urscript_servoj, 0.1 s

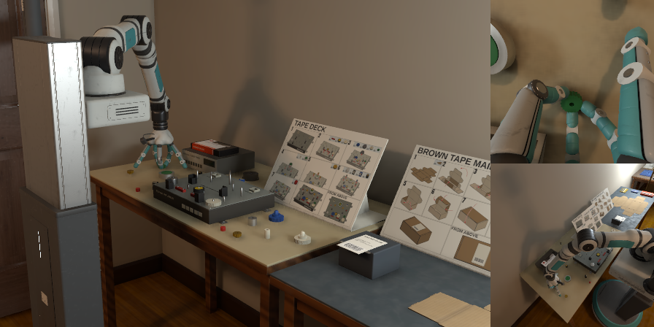R joints -44 74 69 0 37 -7, 513 432 816, 0 0 -100, 63 78 0, 26, tips 0 -21 146, 101 -33 140, 12 17 146, -12 17 146, -97 -32 141. Torso joints 843. Base. Camera -732 -1683 1484, 60 76 -26, 78 -62 0
servoj([-0.7611, 1.2895, 1.2105, -0.0018, 0.6371, -0.1297])
rq_move(214)
set_thumb([0.000, -0.021, 0.146])
set_index([0.101, -0.033, 0.140])
set_middle([0.012, 0.017, 0.146])
set_ring([-0.012, 0.017, 0.146])
set_little([-0.097, -0.032, 0.141])
set_torso([0.843])
set_base([0.000, 0.000, 0.0000])

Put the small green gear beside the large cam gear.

servoj([-0.7607, 1.2305, 1.2572, -0.0013, 0.6483, -0.1304])
rq_move(238)
set_thumb([0.000, -0.009, 0.140])
set_index([0.100, -0.033, 0.140])
set_middle([0.006, 0.009, 0.141])
set_ring([-0.006, 0.009, 0.141])
set_little([-0.094, -0.031, 0.143])
